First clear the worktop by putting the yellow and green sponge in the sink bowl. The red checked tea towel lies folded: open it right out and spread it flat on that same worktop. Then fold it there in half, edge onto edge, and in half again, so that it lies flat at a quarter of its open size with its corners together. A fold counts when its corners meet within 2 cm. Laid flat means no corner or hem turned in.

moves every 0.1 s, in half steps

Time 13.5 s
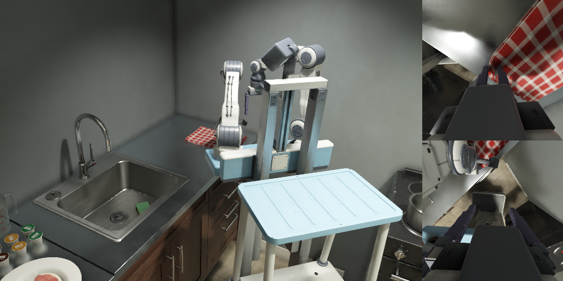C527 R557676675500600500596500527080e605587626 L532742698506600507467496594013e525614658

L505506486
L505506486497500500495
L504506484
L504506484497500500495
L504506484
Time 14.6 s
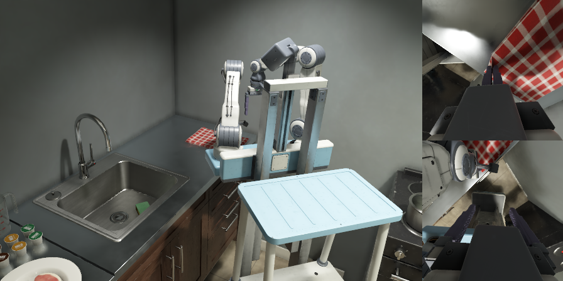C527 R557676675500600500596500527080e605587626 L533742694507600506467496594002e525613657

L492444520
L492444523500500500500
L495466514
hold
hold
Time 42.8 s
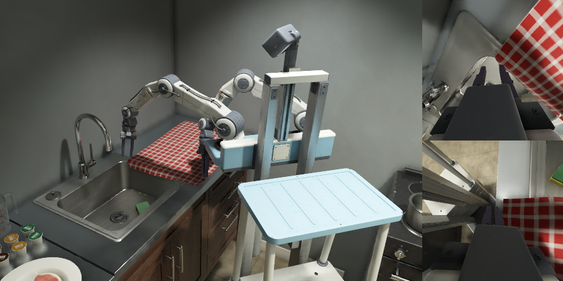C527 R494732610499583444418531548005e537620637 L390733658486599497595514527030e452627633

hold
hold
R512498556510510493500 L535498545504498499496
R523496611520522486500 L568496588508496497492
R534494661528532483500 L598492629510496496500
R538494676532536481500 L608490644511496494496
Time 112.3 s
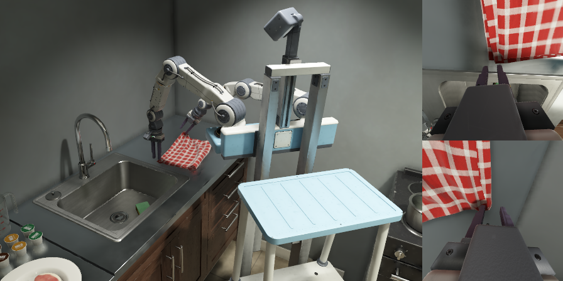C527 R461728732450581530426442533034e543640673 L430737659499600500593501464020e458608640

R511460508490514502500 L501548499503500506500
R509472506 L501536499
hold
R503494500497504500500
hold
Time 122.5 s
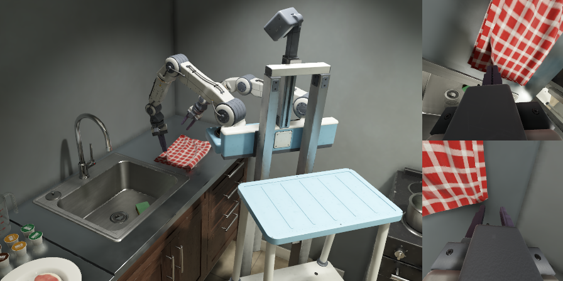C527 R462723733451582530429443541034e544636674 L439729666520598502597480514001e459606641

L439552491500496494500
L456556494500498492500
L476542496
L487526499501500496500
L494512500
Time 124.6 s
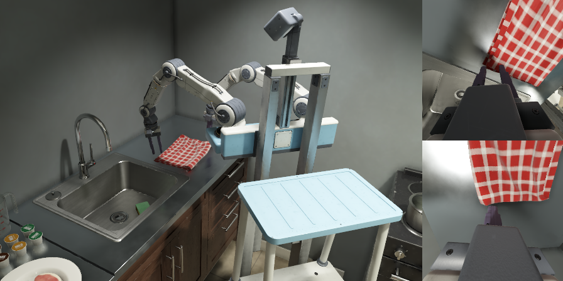C527 R500728717492599506414490550000e549620675 L430731666515599502598485511030e457609640

hold
hold
hold
hold
hold
L518494545503524506503
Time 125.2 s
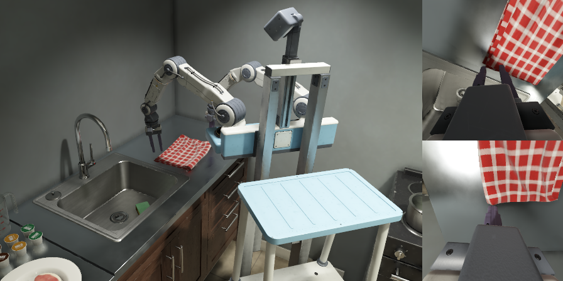C527 R502728716495600505414493550000e549619675 L431729666514599502599486510030e458607640

L535488590503548511504
L550484629504570515500
L556482643503578517500
R499502499 L557484645504580515500
R500504500 L559488646503580514500
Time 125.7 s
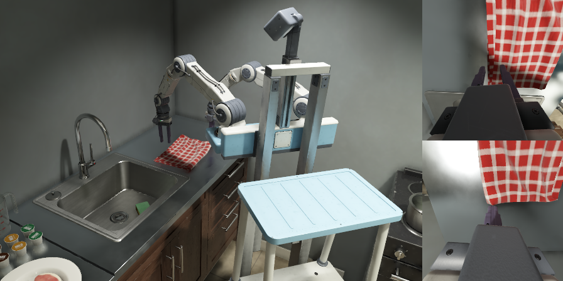C527 R502728716495600504414493550000e549619675 L440726691504600500593496464034e468608652

R500512500 L562496643503580511500
R501518499499502499500 L562506641503580508503
R501526499497502497500 L564516638503580506500
R501530496 L564522635504578504500
R501534496497500497500 L563526628503574503500
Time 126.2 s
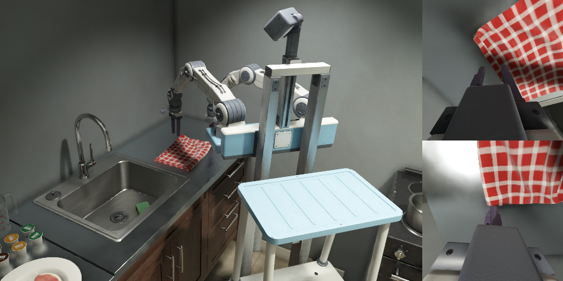C527 R502732715496600503414495551000e548623675 L452728718499600501561501421037e480618666

R501534496497500497500 L555524615504566501500
R503532497 L544522587503550500500
R503530497 L529518559503534500500
R503528497 L516514532501520501500
R503528497 L507510515
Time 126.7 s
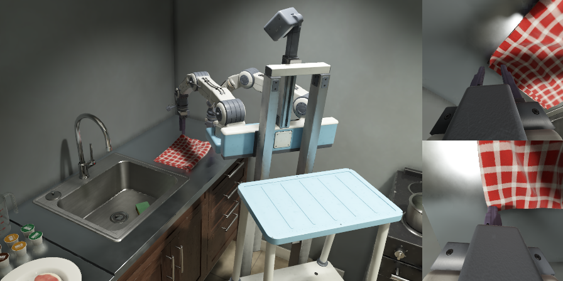C527 R503739715497600502414496551000e547628676 L459732732499600502536502407037e486633672

R501520499
L500502503
hold
hold
hold
L500512500500500500495
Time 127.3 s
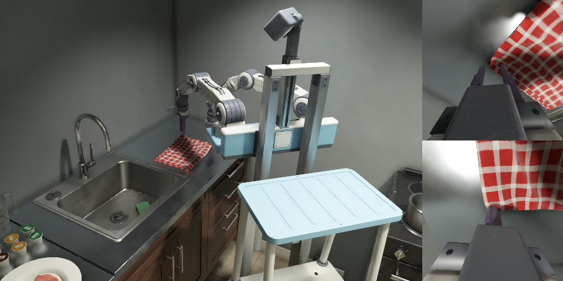C527 R503740715497600503414496551000e547630676 L459733733499600502535503406037e486634673

L499524501500500500491
L499536504
L499538504
L499528504
hold
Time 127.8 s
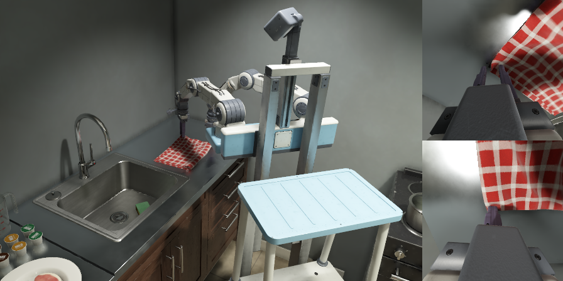C527 R502740715497600503414496551000e547630676 L459738733499600502535503406028e486640673

L500506500
L500500500500500500491
L500500500
hold
hold
hold
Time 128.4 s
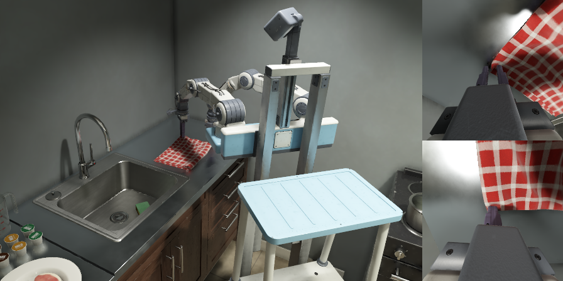C527 R502740715497600503414496551000e547630676 L459739734499600502535503406019e486641673

L500500500500500500491
L500502500
L500502500500500500497
hold
L500500500500500500505
L500500500500500500495
hold
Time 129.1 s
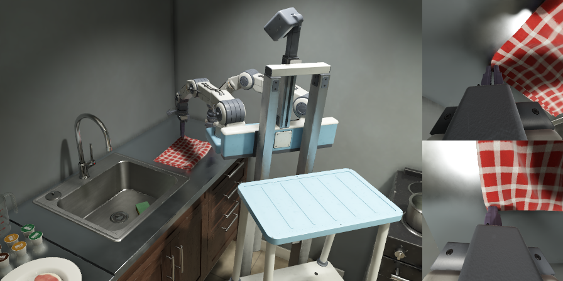C527 R502740715497600503414496551000e547630676 L459740734499600502535503406005e486641673

hold
hold
hold
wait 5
L507470487493498496500
L514444472487498493500
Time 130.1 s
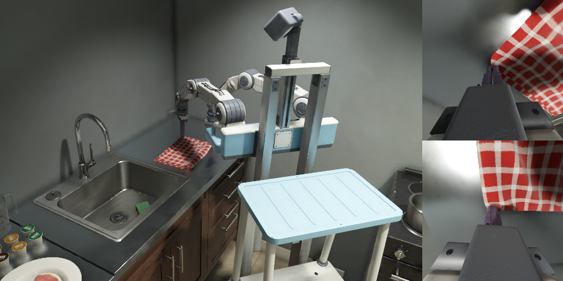C527 R502740715497600503414496551000e547630676 L459739733499600502535502406002e486641673

L525428449477496489500
L533436429470496485500
L540464413466494484500
L542490407464494485500
L540518413470494488500
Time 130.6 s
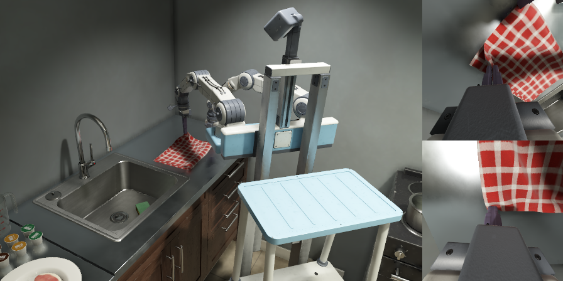C527 R503741715497600502414496551000e547630676 L465729720508598484537482409002e486630672

L534536425476494490500
L526550442482496493500
L519556457
L511544474
L505528489
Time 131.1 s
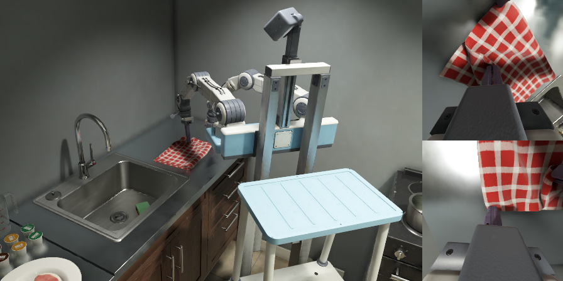C527 R503741715497600502414496551000e547630676 L470737709513595473539470413002e486633672

hold
hold
L500502500
hold
hold
L493472513503502500500
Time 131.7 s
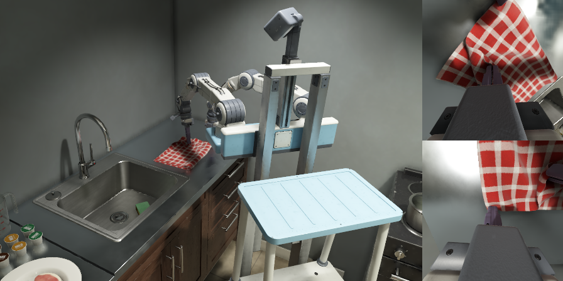C527 R503741715497600502414496551000e547630676 L470739709513595472539470413002e486634672

L488444527506502503500
L478428548513504504500
L473432560516504507500
L466456575520506508500
L462478583523506508500
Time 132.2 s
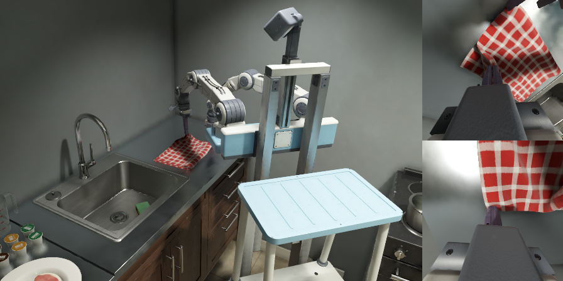C527 R503741715497600502414496551000e547630676 L466728719509598481537479409002e486630672

L460510584524506510500
L463534578524504510500
L471552564521502510500
L479556547517502508500
L488544527
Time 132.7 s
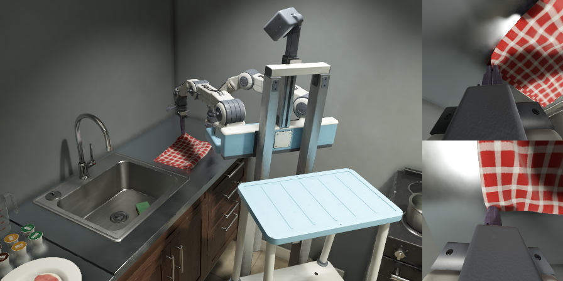C527 R503741715497600502414496551000e547630676 L460735732503600494536494407002e486644673

L495526514
L497512506
hold
hold
hold
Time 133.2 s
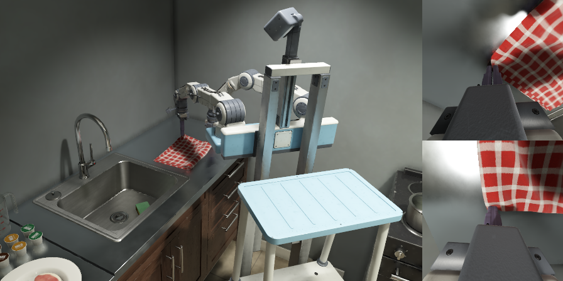C527 R503741715497600502414496551000e547630676 L459737733502600496535496407002e486648673

L499502501501500501518
L499504501501500501540
L499502501506500503525
L500494500509500503500
L501476499510500504500
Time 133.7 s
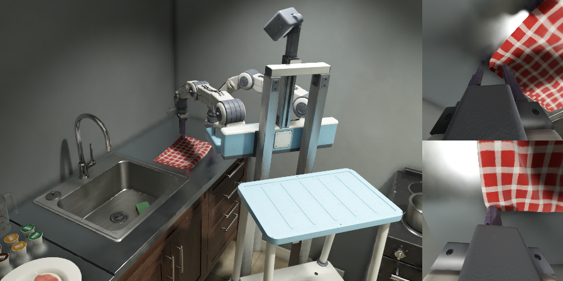C527 R503741715497600502414496551000e547630676 L459737733501600499535499406044e486645673

L501462499509500503500
L501462499506500503500
L500474500
L500486500
hold
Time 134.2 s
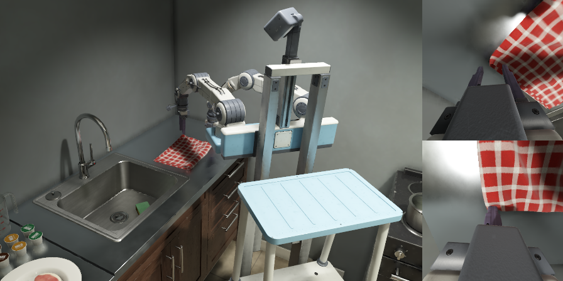C527 R503741715497600502414496551000e547630676 L459732733499600502535502407044e486634672

hold
hold
hold
R497468500 L479496452499484499486
R490438499500500503500 L459492404496468499476
R457432492504498510500 L441492359496454499500
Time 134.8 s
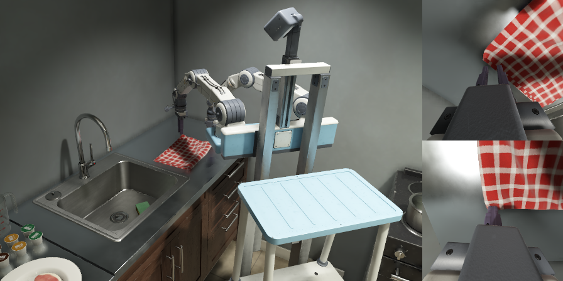C527 R502735715496600502414496551000e547627676 L455731725499600501544501410020e484629671

R422448486509496520500 L438494340497450497490
R392470482512494528500 L437500333499448499500
R377480481513492532500 L438502328499448499490
R371486478515492534500 L440504333497448500500
R370494476516492532500 L444508342497450500500
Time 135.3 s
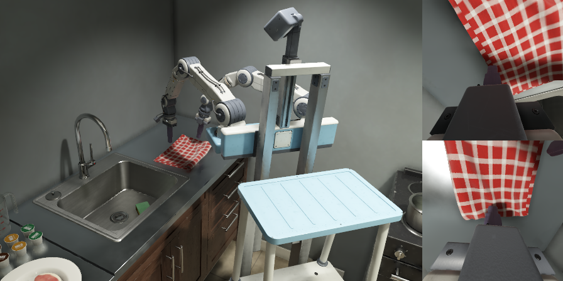C527 R484730712480598509414478547000e544625671 L444731696500600501570500428000e473611658

R368504472516492532500 L451512366497458500500
R368512469516494532500 L460516395500466500500
R369522465516492532500 L468522418500472500500
R371528464516492532500 L472524434500476500500
R372532462517492531500 L476526441500478500500
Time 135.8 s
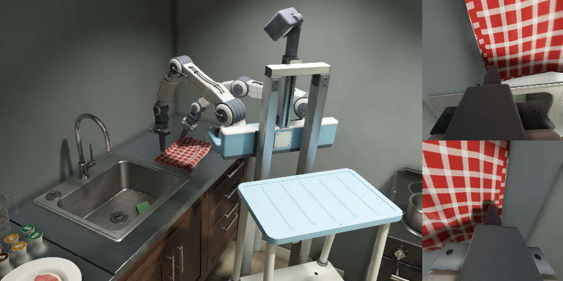C527 R455733705458589518420454538000e537636664 L435735674500600500586500449000e464608649

R381534465516494529500 L478526448500480500500
R412530473513496521500 L484526462499484501500
R447528482 L491524478
R479526493 L497524492
R493524496 L500520497
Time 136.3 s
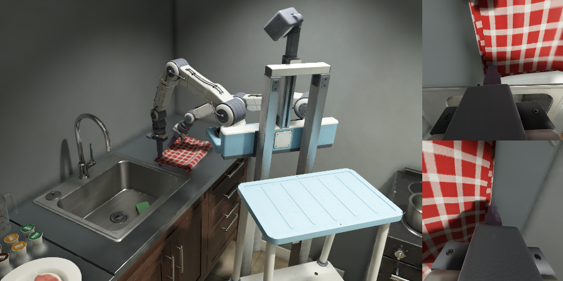C527 R442738701448582523424443533000e535655658 L433739668500600500590500456000e460611646

R499518499 L499514499
R500510500
hold
hold
hold
R500502500 L500502500
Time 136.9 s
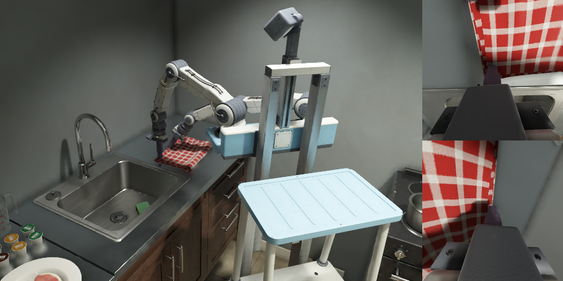C527 R441741700448582523425443532000e535658657 L433741668500600500590500456000e460613646

R499504501
L499504496
L494502492
L491500486
L490500487
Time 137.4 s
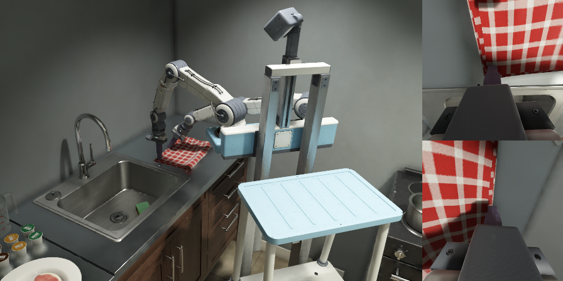C527 R441741701448582523425443532000e536660657 L432742667500600500590500456000e459613646

L493500490
hold
hold
hold
L494500497
L490498496
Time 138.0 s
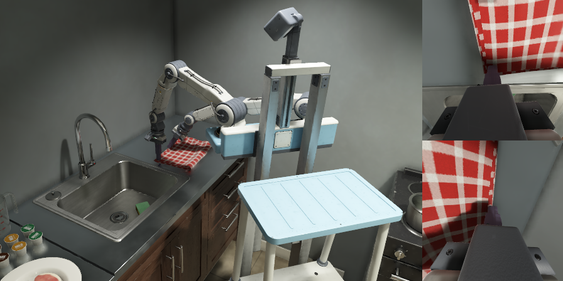C527 R441741701448582523425443532000e536660657 L431742666500600500590500456000e459613645

L490492496
L493478499500500500536
L497446503
L503418506
L506424506
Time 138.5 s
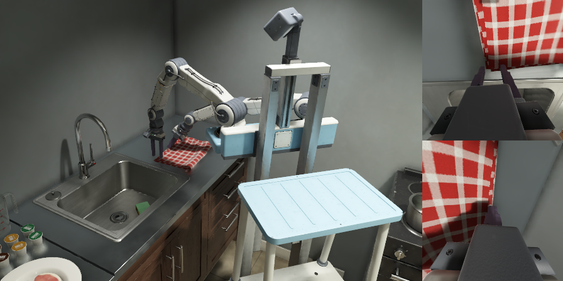C527 R441741701448582523425443532000e536660657 L430735666500600500590500456036e460608643

L504448504
L503476503
hold
hold
L500498500
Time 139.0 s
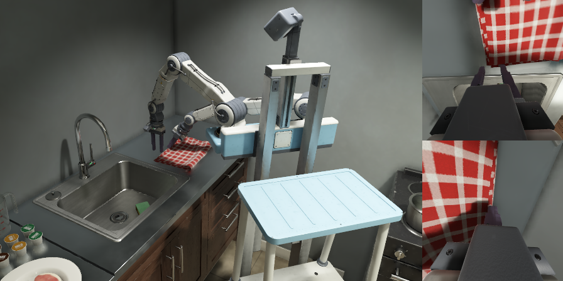C527 R441741701448582523425443532000e536660657 L431729666500600500590500456036e462603642

hold
hold
R504484499 L500478500500500500513
R513462498500500500518 L499458499500500500521
R537432511496500496500 L486438495
R565410527493502490526 L474432489501500499508
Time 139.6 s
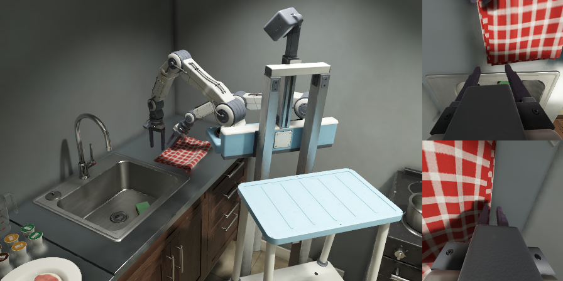C527 R443737701448582523424443533018e534650658 L430724666499600500590500456057e464600641

R590398543490504487500 L463430486
R605394549488506483521 L457430484501500499507
R611392552487508482500 L453428482
R614392555487508482521 L452430481499500499508
R614392555487508482500 L450428482
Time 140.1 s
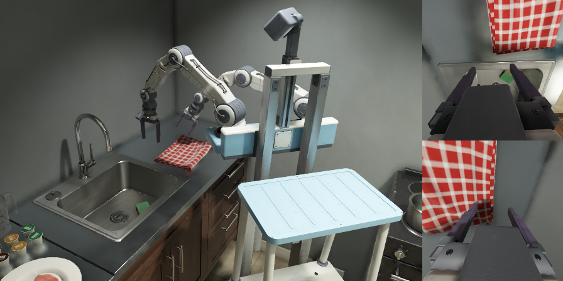C527 R462716710457588518421453539080e541620665 L422710663500600501590500456080e464593634

R608398552487506482500 L453434482
R581426537490504485500 L466450486
R547458521
hold
hold
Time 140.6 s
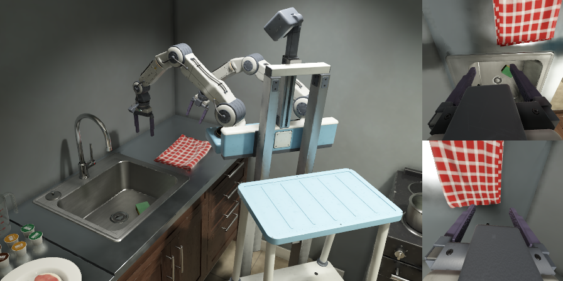C527 R476703717465593514418462544080e549608669 L416701661501600500590499456080e464591631

hold
hold
L517534508501500501480
L536568518501500501460
L551600525
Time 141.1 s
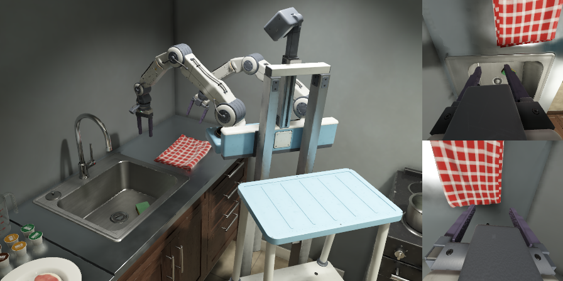C527 R476703717465593514418463544080e549608669 L418705661500600500590500456040e464592632

L556610529500500500479
R500498500 L557612527
L557612527500500500480
L557612527
L554610525
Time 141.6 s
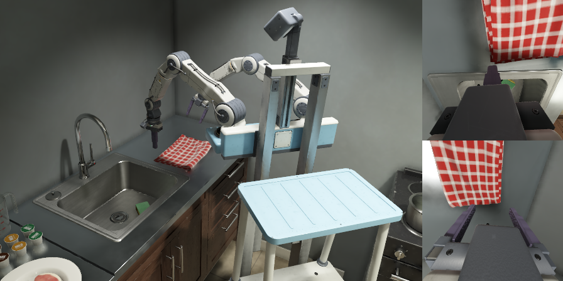C527 R476702717465593514418463544080e549608669 L428727667500600500590500456000e462603641

L540598516
L521580507
L504552496501500501500
L496528490
L491510486
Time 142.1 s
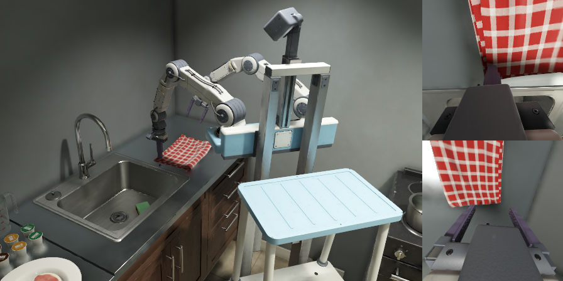C527 R476702717465593514418463544080e549608669 L433741668500600500590500456000e460613646

L490502485
L490500485
L490498485
L493492487
L494478492500500500536
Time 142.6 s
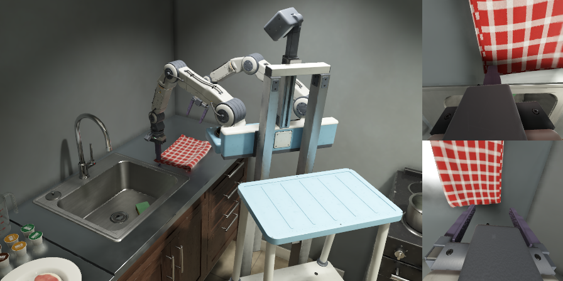C527 R476702717465593514418463544080e549608669 L431742666500600501590500456000e458613644

L496446499
L497418506
L499422507
L501446504
hold
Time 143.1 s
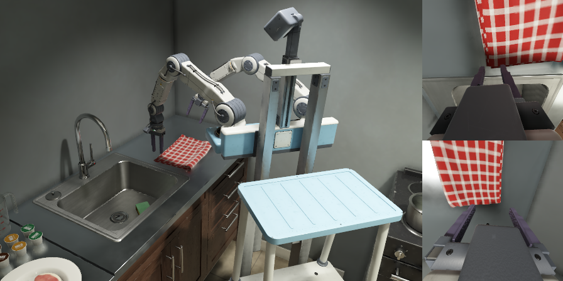C527 R476702717465593514418463544080e549608669 L430730666500600501590501456036e462604642

hold
hold
L500500500
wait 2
L484460493500500500515
L470422488499502501529
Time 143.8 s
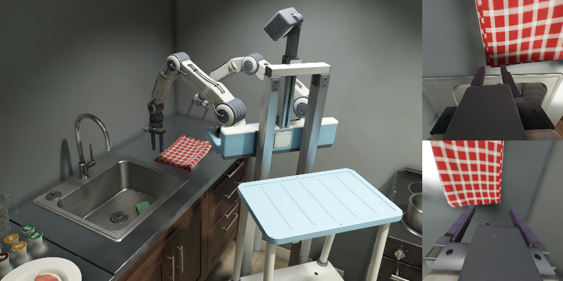C527 R476702717465593514418463544080e549608669 L430728666500600500590500456036e462603641

L457386484
L453376482499500499516
L452372484499500499500
L454378481
L467410485
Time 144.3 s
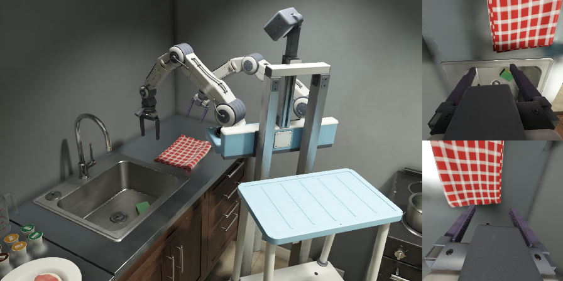C527 R476702717465593514418463544080e549608669 L422707663500600500590500456080e466591633

hold
L493480496
hold
hold
hold
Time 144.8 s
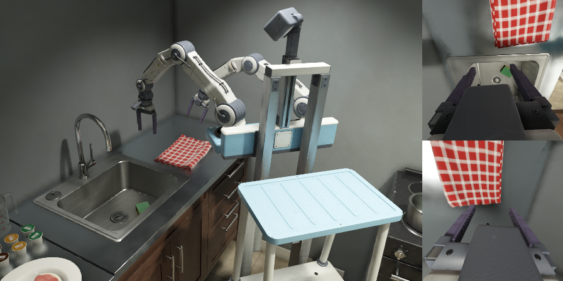C527 R476702717465593514418463544080e549608669 L419698661500600500590500455080e467588631

hold
hold
hold
hold
hold
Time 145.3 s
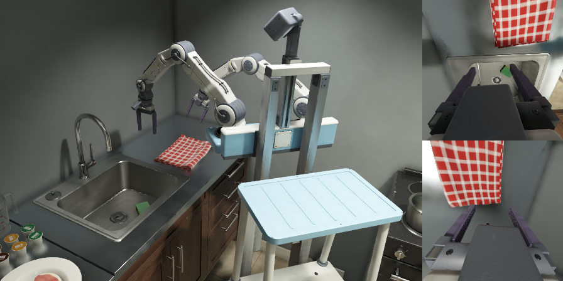C527 R476702717465593514418463544080e549608669 L419698661500600500590500455080e467588631

hold
hold
hold
hold
hold
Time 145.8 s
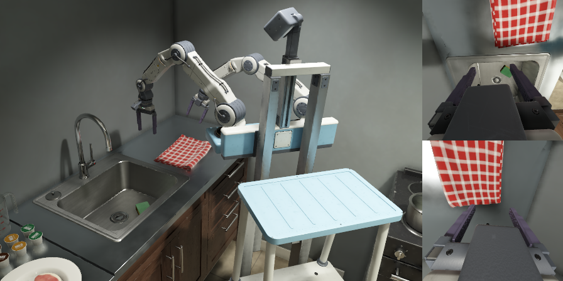C527 R476702717465593514418463544080e549608669 L419698661500600500590500455080e467588631

done
